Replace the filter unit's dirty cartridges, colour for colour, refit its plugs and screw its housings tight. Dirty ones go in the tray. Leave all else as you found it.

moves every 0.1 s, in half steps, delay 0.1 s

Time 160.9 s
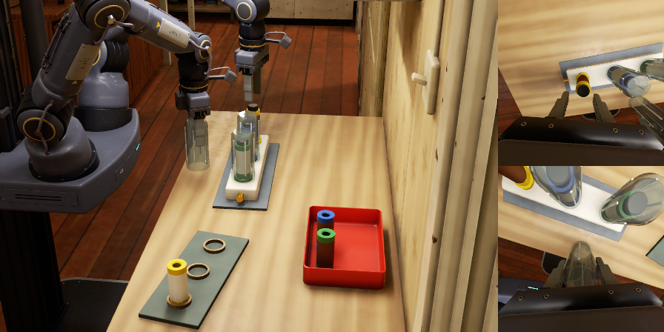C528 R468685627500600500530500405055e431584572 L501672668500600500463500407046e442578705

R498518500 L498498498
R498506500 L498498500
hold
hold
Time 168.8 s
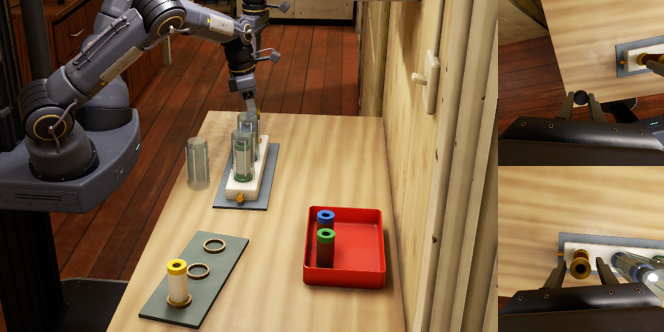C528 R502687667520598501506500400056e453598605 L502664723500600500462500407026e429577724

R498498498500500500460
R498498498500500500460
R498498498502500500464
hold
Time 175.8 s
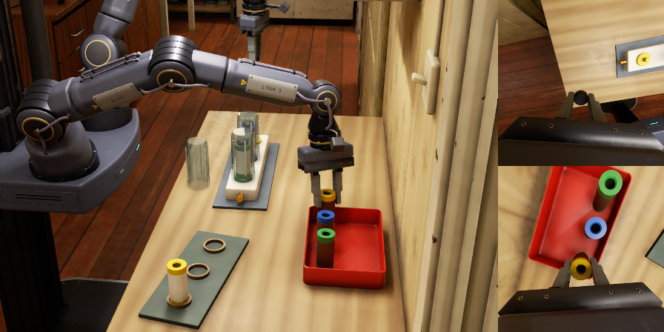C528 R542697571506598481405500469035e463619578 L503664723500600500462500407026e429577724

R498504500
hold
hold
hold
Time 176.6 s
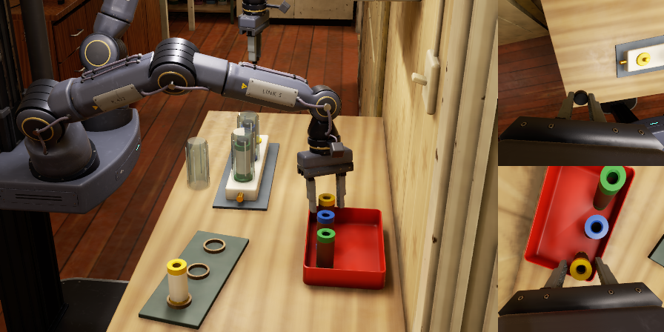C528 R542699571506598481405500469054e463619578 L503664723500600500462500407026e429577724

R498458500
R493452497
R476454482502502502500
R457464465504502501503
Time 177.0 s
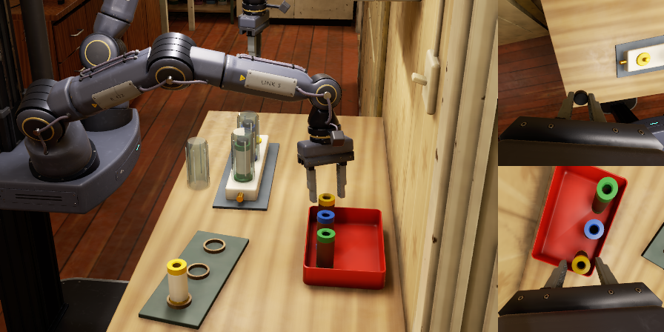C528 R542691571506598481405500470054e462616578 L503664723500600500462500407026e429577724

R437474445506502501500
R422482433506502501500
R413490429507502503500
R414496431507502503500
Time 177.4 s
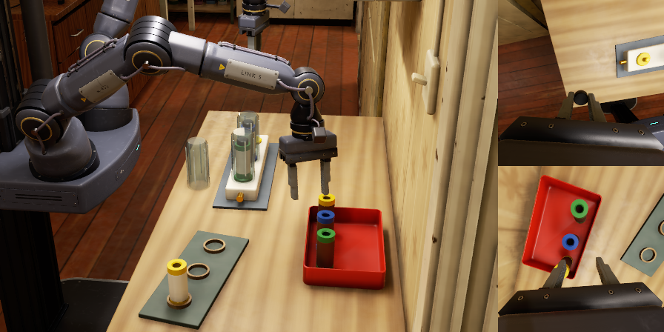C528 R530685560505599485404501471057e451604569 L502664723499600500462500407026e429577724

R415498428507502503500
R413500427507502503500
R413500427505502503500
R413500429504502501500
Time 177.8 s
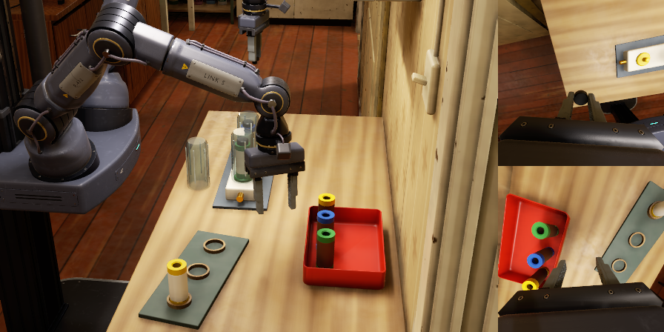C528 R512685545503599489404500472057e438596558 L502664723500600500462500407026e430577724

R416500430506502501500
R413500427507504503500
R413500427507504503500
R413500429507502503500
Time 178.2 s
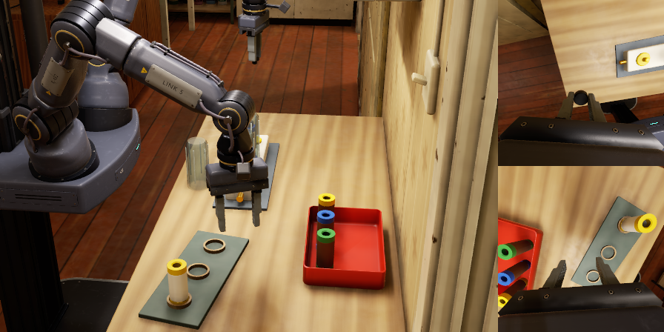C528 R493686530502600494403500474057e424591551 L502664723500600500462500407026e430577724

R413500429504502501500
R416500430504502501500
R430500440504502501500
R445500455504502501500
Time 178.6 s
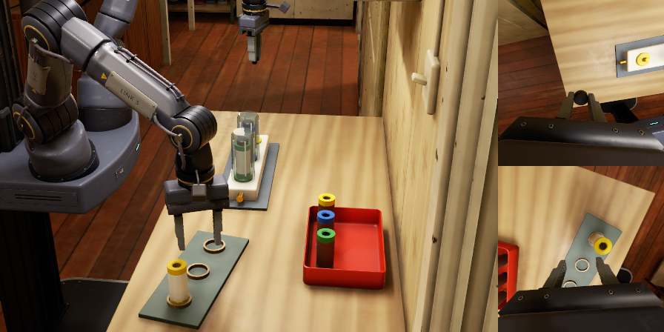C528 R475686515501600498403500476057e414589547 L502664723500600500462500407026e430577724

R464498472
R479498486
R493498495
hold
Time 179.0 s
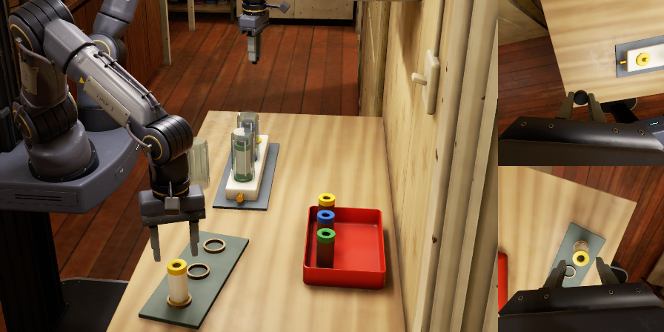C528 R467686508500600500403500477057e410589546 L502664723500600500462500407026e430577724

hold
hold
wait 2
R498508502
R498518502
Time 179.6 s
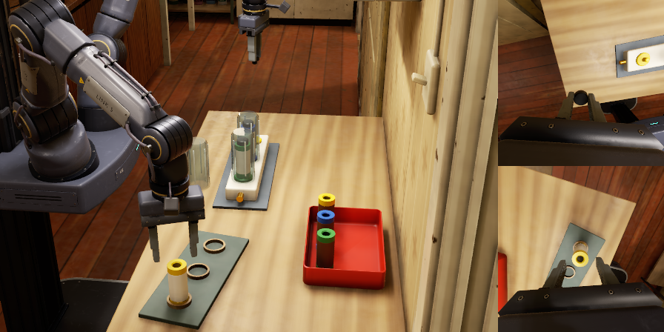C528 R467686508500600499403500477057e410589546 L502664723500600500462500407026e430577724

R498536502
R500548502
R500548502
R498538502500500500500
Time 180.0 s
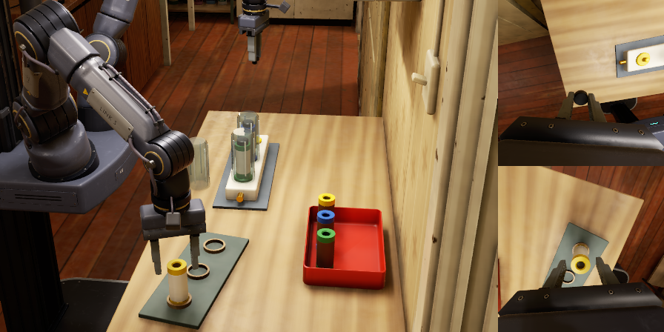C528 R467695508500600500403500477057e412591544 L502664723500600500462500407026e430577724

R498524502
R498510500
R498504500
hold
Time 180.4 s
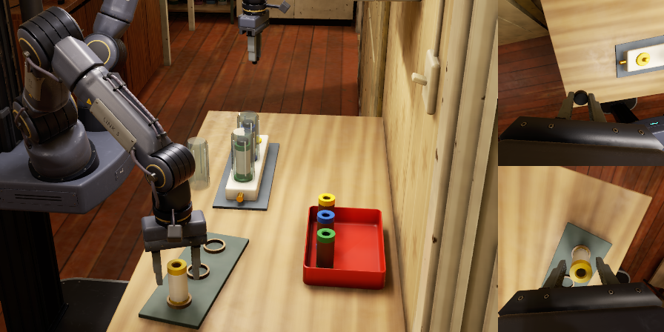C528 R467699508500600500403500477057e414594542 L502664723500600500462500407026e430577724

hold
R498498500500500500460
R498498500500500500460
R498498502500500500460
R498498502500500500460
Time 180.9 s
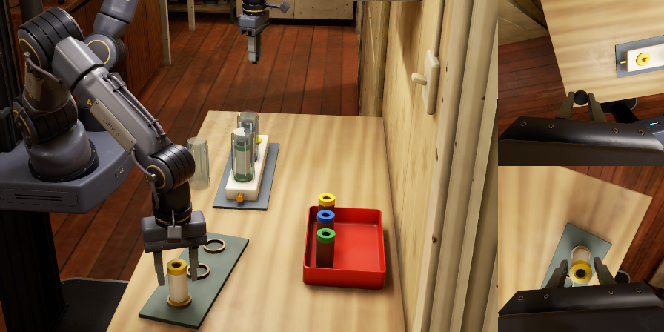C528 R467700508500600500403500477042e414594542 L502664723500600500462500407026e430577724

R498498500500500500465
R498498500
R498496500
R498486502
R499472504
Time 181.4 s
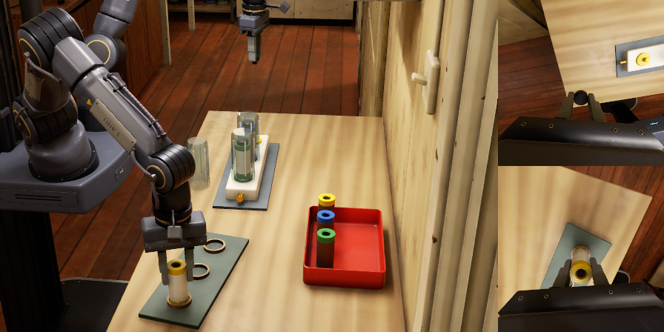C528 R467699508500600500403500477034e414594542 L502664723500600500462500407026e430577724

R499456516500498500500
R500446533500494500500
R502444565500492500500
R503448591500492500500
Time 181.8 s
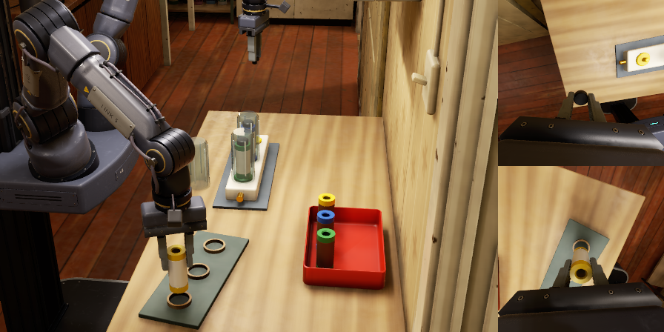C528 R467692511500600500403500475034e411590545 L502664723500600500462500407026e430577724

R502458606500490500500
R500466610500490500500
R501472612502492500500
R503476613502492500500
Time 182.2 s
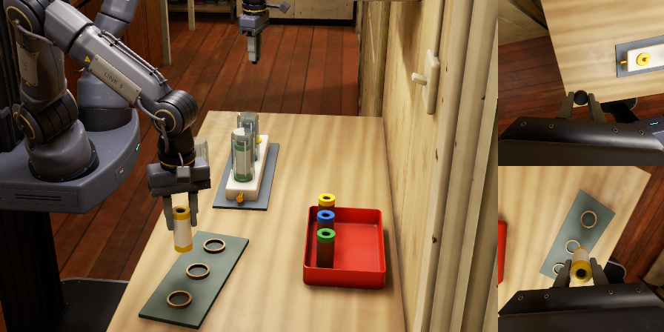C528 R468682532500600499405500468034e406581554 L502664723500600500462500407026e430577724

R503478613500492500500
R503478613500492502500
R501478614502492502500
R501478614502492500500
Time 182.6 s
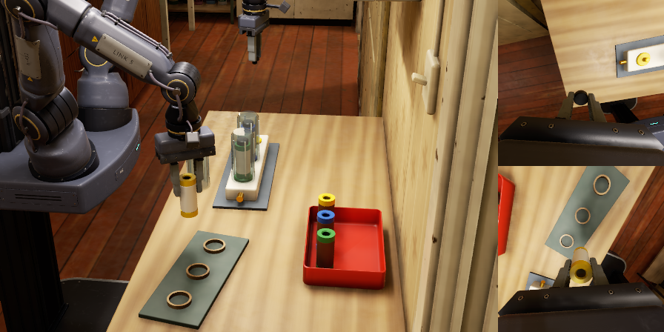C528 R469678556500600499407500463034e403577560 L502664723500600500462500407026e430577724

R503480611500492500500
R503480613500492500500
R501480616502492500500
R501478616502492500500
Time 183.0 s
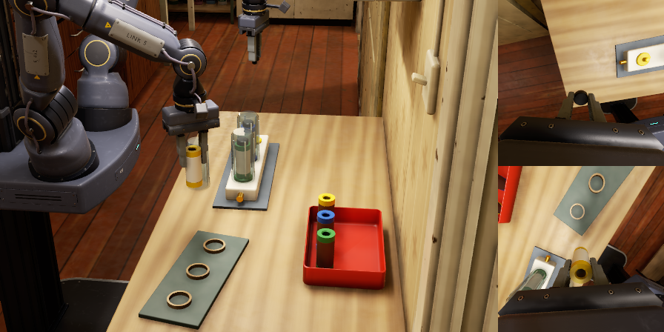C528 R470674581500600499410499457034e404576564 L502664723500600500462500407026e430577724

R503478613502492500500
R509478610500492500500e548506515
R511478612500492500500
R515480613502492500500
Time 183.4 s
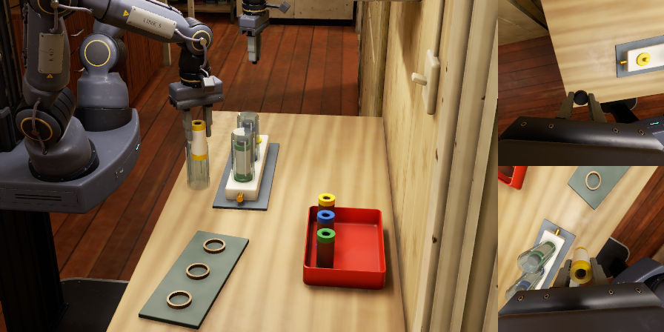C528 R471669605500600499412500452034e412576568 L502664723500600500462500407026e430577724

R520480608502492500500
R527478609500492500500
R534478606500492500500
R542480602502490500500
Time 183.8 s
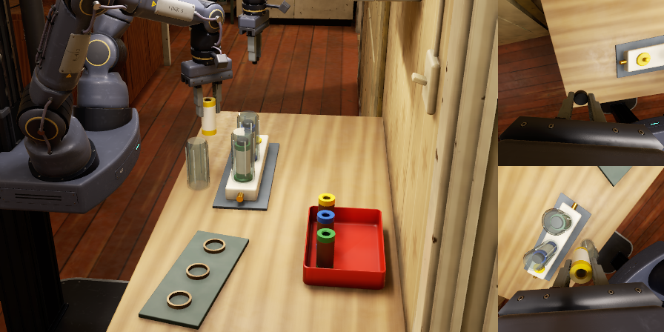C528 R476665629500600499415499447034e425579576 L503664723500600500462500407026e430576724

R551480600502490500500
R558484593500492498500
R564494590500492498500
R565512584502490500500
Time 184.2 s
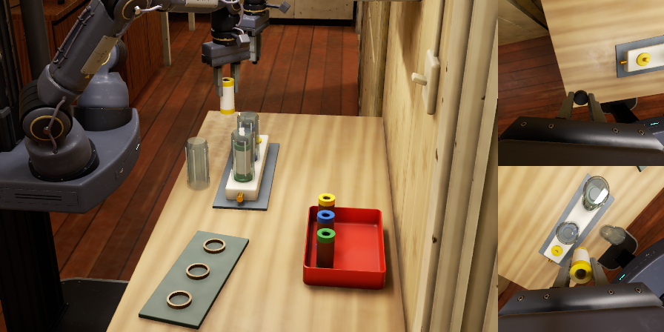C528 R487661650499600499419499441034e440585591 L503664723500600500462500407026e430576724

R556544569502490500500
R545572553502490498500
R526580530502490498500
R510570512502492498500
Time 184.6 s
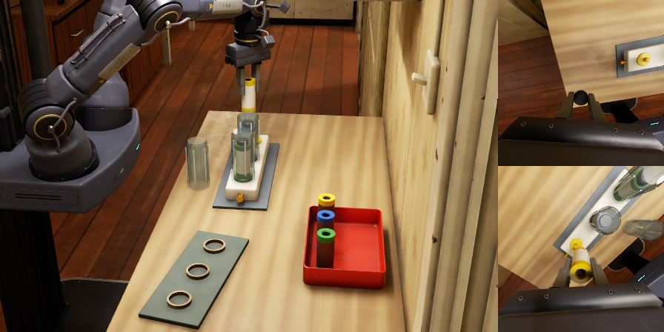C528 R500670666499600500423499436034e452597606 L503664723500600500462500407026e430576724

R502548500
R500526498500498500500
R500508498
hold
